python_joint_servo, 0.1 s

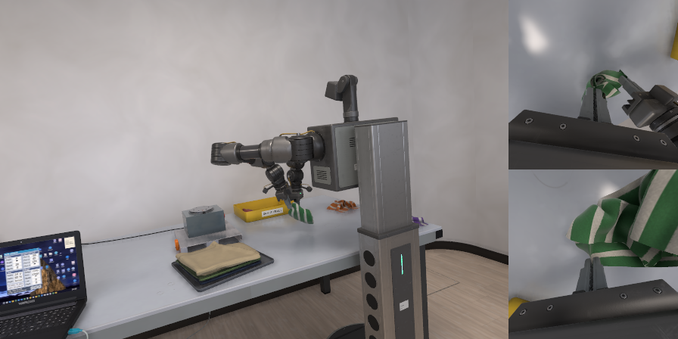R joints 94 -15 -119 83 -58 9 -33, 448 81 85, -2 3 -100, -67 74 4, 3. L joints 93 46 -110 142 -53 -22 43, 366 175 152, 14 -38 -91, 69 -63 37, 3. Torso joints 762. Base. Camera -990 899 545, 92 -37 -12, -38 -92 -11
right.servo_j([1.645, -0.256, -2.077, 1.452, -1.018, 0.148, -0.576])
right.gripper.move(0.003)
left.servo_j([1.619, 0.795, -1.924, 2.476, -0.933, -0.376, 0.747])
left.gripper.move(0.003)
torso.move(0.762)
base.move(0.000, 0.000, 0.000)

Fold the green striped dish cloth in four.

right.servo_j([1.671, -0.133, -2.020, 1.505, -0.999, 0.192, -0.565])
right.gripper.move(0.004)
left.servo_j([1.682, 0.707, -1.926, 2.451, -1.009, -0.320, 0.750])
left.gripper.move(0.000)
